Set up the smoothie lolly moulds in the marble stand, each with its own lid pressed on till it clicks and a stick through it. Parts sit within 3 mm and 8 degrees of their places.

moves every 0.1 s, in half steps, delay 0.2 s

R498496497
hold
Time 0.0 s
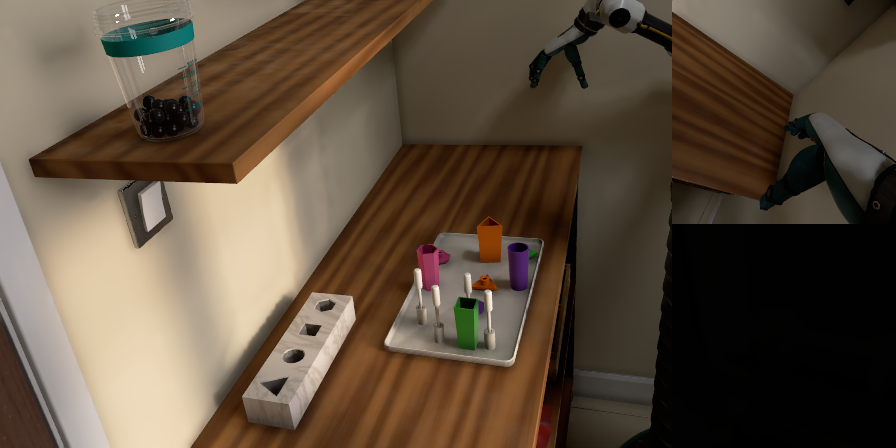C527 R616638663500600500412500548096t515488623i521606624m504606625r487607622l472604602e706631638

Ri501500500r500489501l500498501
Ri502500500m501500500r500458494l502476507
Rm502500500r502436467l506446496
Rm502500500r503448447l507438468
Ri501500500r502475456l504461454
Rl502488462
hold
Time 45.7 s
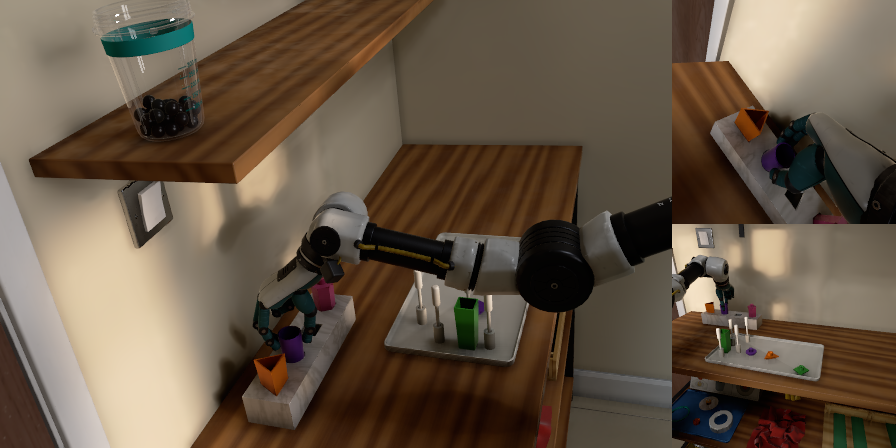C527 R459667479498600502400498497035t515521625i524571625m506571625r490543556l478542551e556628448

Rr500499504
Rr500500503l500500502
Rr500500502l500500502
hold
Rr500500502
Rr500500502l500500502
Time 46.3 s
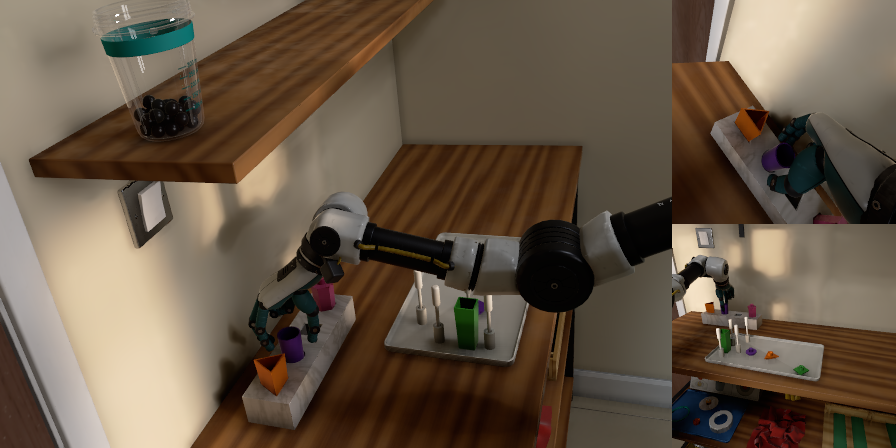C527 R459667479498600502400498497053t515513625i524580625m506581626r490541562l478539556e556628448

hold
Rr500500502
R502486499t500511500i500495500m500495500l501500501
R502468499
R511452505t500505500i500495500m500495500
R528448519500498500500t500503500i500495500m500495500
R550460538500496500500i500495500m500495500
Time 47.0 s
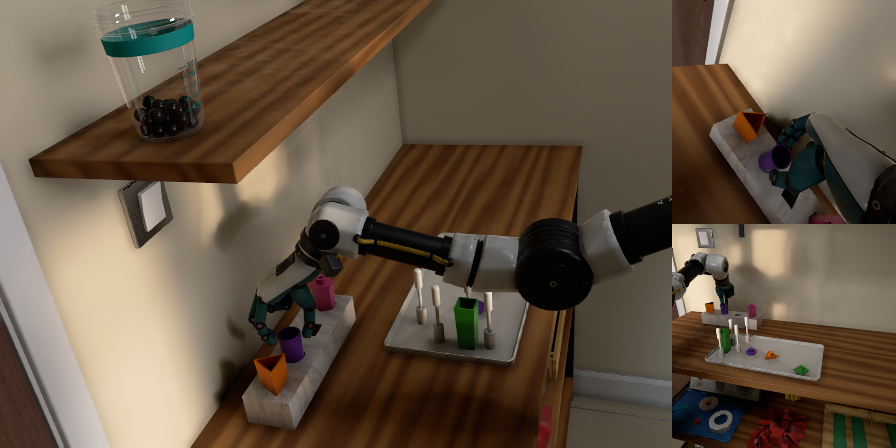C527 R459664480498600502400498496040t515521625i524576625m506576626r490541566l479539559e556627449

R568480557499492498500t501505499i499498500m500498499
R581500567499488498500t500501500i500499500m500499500
R584502572499488498500i500499500m500499500
R587504568499488498500t500499500
R583502563499488498500
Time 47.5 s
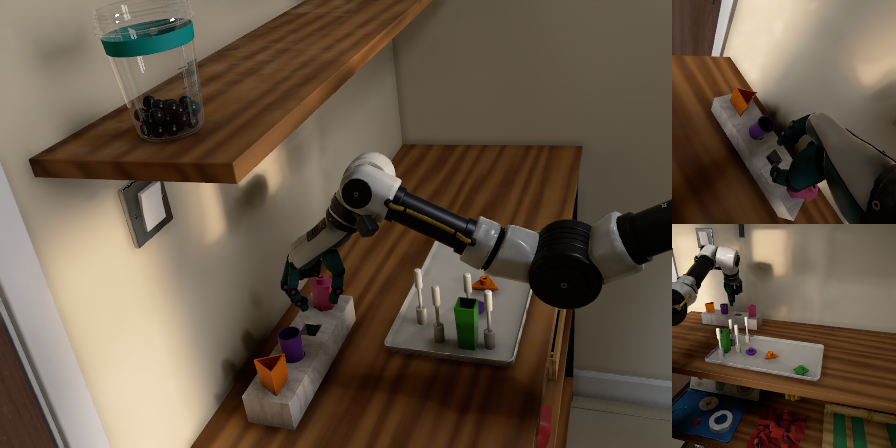C527 R474658493498600502401498490033t515524625i524572625m506572625r490541566l479539559e563634458

R586504561499490498500m500499500
R589502559499490498500
R593504554499490498500
R596502551499488498500
R597502546499488498500
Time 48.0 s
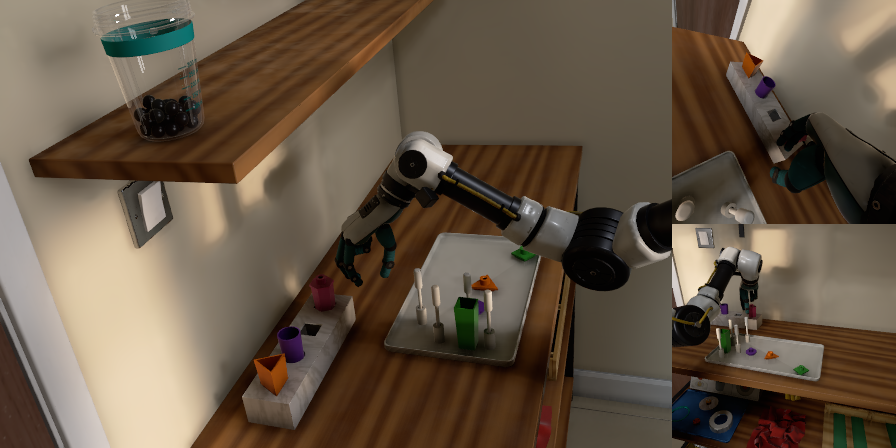C527 R499660511499600501402499480032t515523624i524571625m506570625r490541566l479539559e585641479

R601502543499490498500
R600504539500490500500
R603504536500490500500
R603504534499488498500
R602506532497488500500
